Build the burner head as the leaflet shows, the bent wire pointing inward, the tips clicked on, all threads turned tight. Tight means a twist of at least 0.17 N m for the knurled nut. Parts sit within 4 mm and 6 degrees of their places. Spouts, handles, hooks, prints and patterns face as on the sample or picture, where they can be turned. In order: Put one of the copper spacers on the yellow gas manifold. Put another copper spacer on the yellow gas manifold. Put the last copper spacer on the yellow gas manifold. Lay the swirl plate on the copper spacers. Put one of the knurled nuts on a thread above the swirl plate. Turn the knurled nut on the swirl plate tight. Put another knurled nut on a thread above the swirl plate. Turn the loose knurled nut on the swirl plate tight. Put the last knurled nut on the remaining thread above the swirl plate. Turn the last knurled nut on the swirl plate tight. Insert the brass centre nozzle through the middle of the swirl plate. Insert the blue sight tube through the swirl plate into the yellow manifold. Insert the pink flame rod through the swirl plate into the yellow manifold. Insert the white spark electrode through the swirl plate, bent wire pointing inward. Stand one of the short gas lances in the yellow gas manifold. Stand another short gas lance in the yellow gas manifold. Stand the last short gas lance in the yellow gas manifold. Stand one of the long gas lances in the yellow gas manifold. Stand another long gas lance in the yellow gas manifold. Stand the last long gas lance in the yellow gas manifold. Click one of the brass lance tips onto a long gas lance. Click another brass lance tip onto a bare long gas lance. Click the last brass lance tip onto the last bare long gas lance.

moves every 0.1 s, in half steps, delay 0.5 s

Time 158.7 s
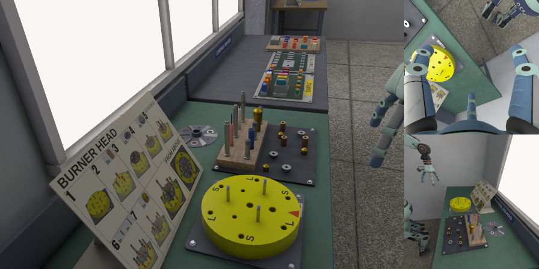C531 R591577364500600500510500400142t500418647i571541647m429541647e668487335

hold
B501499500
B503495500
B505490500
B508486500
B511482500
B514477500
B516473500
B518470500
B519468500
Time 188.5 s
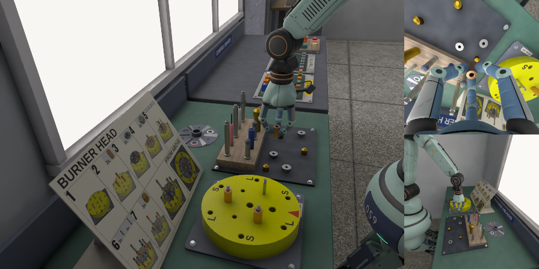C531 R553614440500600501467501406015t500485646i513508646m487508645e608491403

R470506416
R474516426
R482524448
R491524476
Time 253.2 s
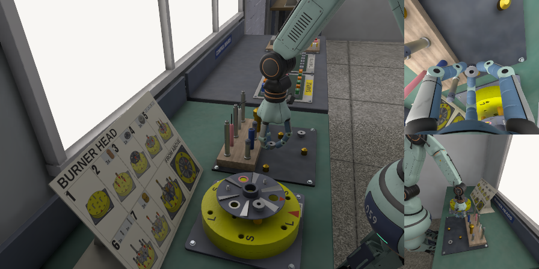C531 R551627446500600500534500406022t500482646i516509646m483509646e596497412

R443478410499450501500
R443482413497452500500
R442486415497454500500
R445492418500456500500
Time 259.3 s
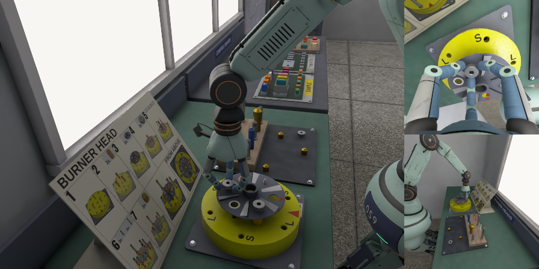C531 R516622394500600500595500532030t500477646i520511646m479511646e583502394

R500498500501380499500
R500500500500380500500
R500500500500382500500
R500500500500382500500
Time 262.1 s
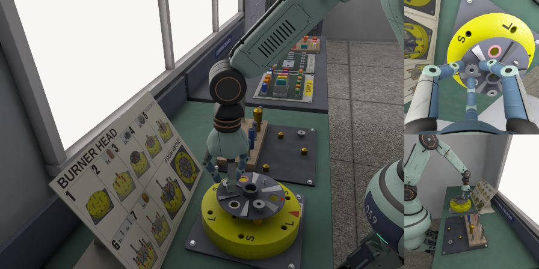C531 R516621394500600500597500476033t500476646i521512646m478512646e584502394

Ri496498500
Rt500504500i496498500m503498500
Rt500504500i496498500m503498500
Rt500499500i501500500
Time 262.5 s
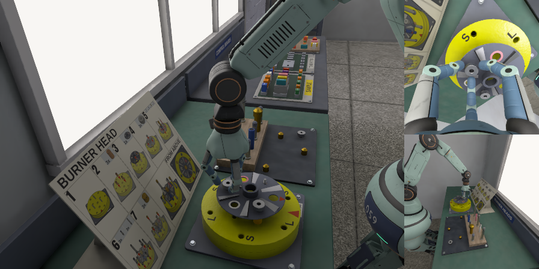C531 R516621394500600500598500481032t500476646i521512646m479512646e584502394

Rt500502499i497498498m502499499
Rt500506497i492495496m507496496
R500502500500508500500t500508497i490494496m509495496
R500500500500550500500
R500500500500594500500
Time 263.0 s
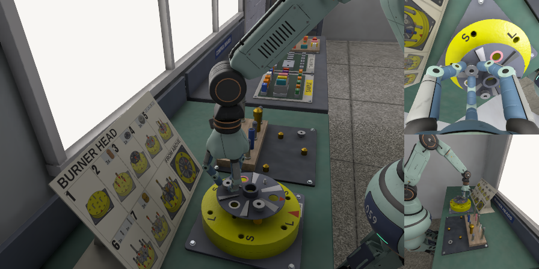C531 R516621394500600500598500480024t500480646i517510646m482510646e584502394

R500500500500612500500t500507497i490495495m508495496
R500500500500616500500t500508496i489494494m510494495
R500500500500618500500t500509496i487493493m511493494
R500500500500618500500t500510496
R500500500500618500500
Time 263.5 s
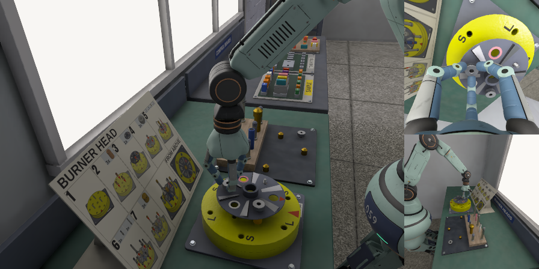C531 R516621394500600500579500438022t500481646i516509646m483510646e584502394

R500500500500618500500
R499500501500618500500
R499500501500620500500
R499500501500618503500
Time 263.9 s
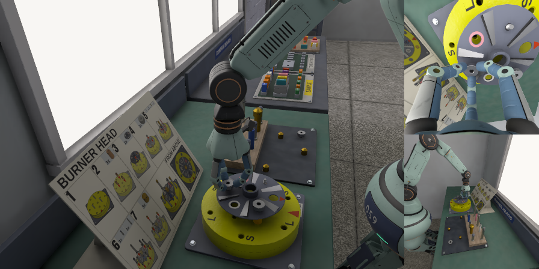C531 R517621394500600500502500400022t500482646i516509646m483510646e584502394

R499500501500618503500
R499500501500618500500
R499500501499620499500
R499500501499620501500
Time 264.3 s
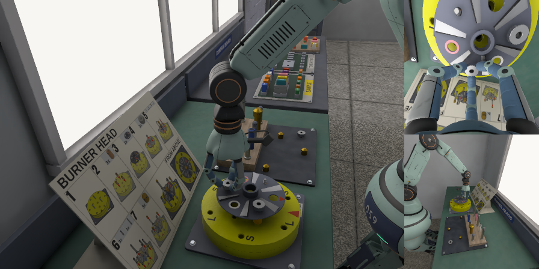C531 R517621394501600500432500427022t500482646i516509646m483510646e584502394

R499500501499616501500
R499500501500618500500
R500500503500620500500
R501500501500618500500
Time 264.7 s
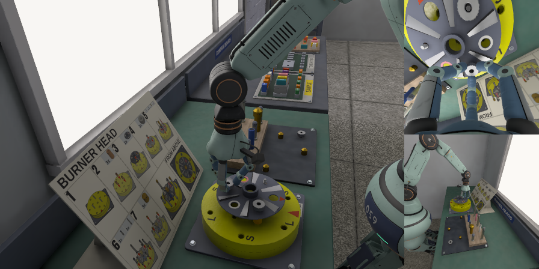C531 R516621394500600500400500508022t500481646i516509646m483510646e584502394

R501500501500616500500
R501500501500616500500
R501500501500618500500
R501500501500618500500
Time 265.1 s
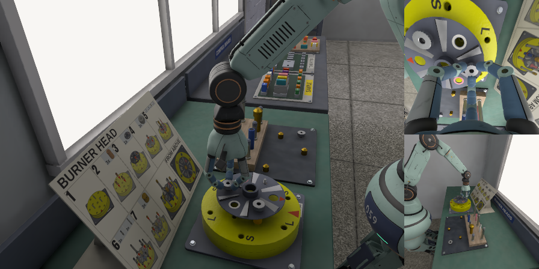C531 R516621394500600500443500582022t500481646i516509646m483510645e584502394

R501500501500620500500
R500500500500618500500
R500500500500612500500i487495494m510492495
R500500500500568500500
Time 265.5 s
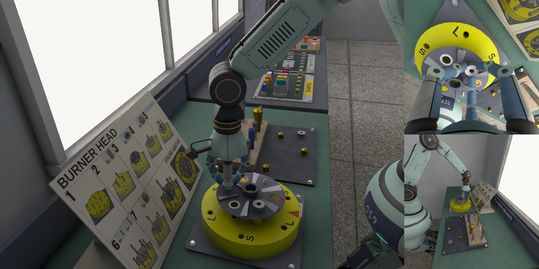C531 R516621394500600500526500597022t500481646i516509646m483510645e584502394

R500500500500524500500
hold
hold
Rt500507497i491495496m509495496
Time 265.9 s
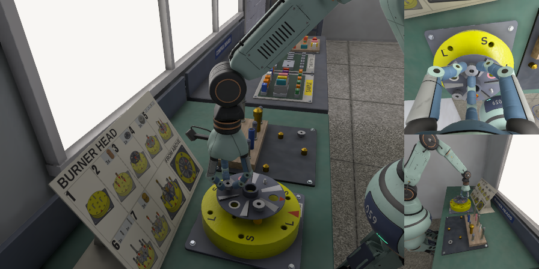C531 R516621394500600500591500541022t500481646i516509646m483510646e584502394

Rt500502499i497498499m503498499
Rt500499500i501501500m499501500
Rt500497500i503502500m497501500
Rt500496500i503502500m497502500
hold
Ri502501500m499501500
